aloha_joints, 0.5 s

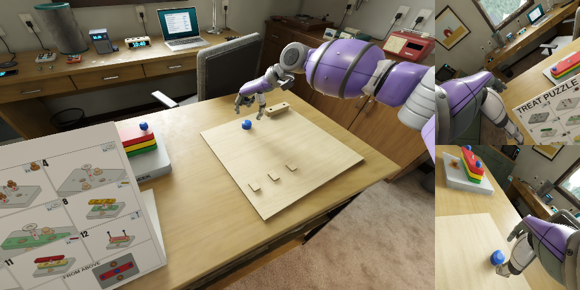R joints 108 66 -81 76 106 -53 -34, 591 -370 68, 0 1 -100, 80 60 0, 39, tips 15 9 124, 15 84 126, 6 43 74, -10 40 66. L joints 142 81 -68 105 89 -95 23, 453 398 348, 0 0 -100, -100 0 0, 96, tips 15 12 123, 21 -106 124, 4 -106 125, -13 -107 122. Torso joints 358. Base. Head -27 45. Camera 179 -37 439, 62 -32 -71, -46 -89 0
[2.470, 1.422, -1.195, 1.828, 1.551, -1.663, 0.399, 1.00, 0.015, 0.012, 0.123, 0.021, -0.106, 0.124, 0.004, -0.106, 0.125, -0.013, -0.107, 0.122, 1.883, 1.152, -1.418, 1.328, 1.850, -0.923, -0.602, 0.41, 0.015, 0.009, 0.124, 0.015, 0.084, 0.126, 0.006, 0.043, 0.074, -0.010, 0.040, 0.066, 0.358, 0.000, 0.000, 0.000, -0.477, 0.793]

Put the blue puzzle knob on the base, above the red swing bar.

[2.470, 1.421, -1.195, 1.828, 1.551, -1.663, 0.399, 1.00, 0.015, 0.012, 0.123, 0.021, -0.106, 0.124, 0.004, -0.106, 0.125, -0.013, -0.107, 0.122, 1.848, 1.148, -1.416, 1.312, 1.855, -0.896, -0.625, 0.41, 0.015, 0.009, 0.124, 0.015, 0.084, 0.126, 0.006, 0.043, 0.074, -0.010, 0.041, 0.066, 0.358, 0.000, 0.000, 0.000, -0.478, 0.793]
